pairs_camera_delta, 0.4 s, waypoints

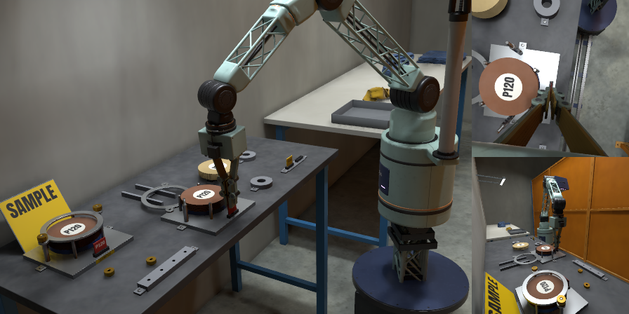R -16 132 1582, 11 90 43, 84 15 -53, 2. Base. Camera 1619, -6 -93 -36

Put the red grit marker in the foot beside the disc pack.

position x=+2 y=+3 z=+6 rotation rx=-4.0 ry=-0.7 rz=+2.5 grip=-2 | base forward=+0 left=+0 turn_left=+0.0
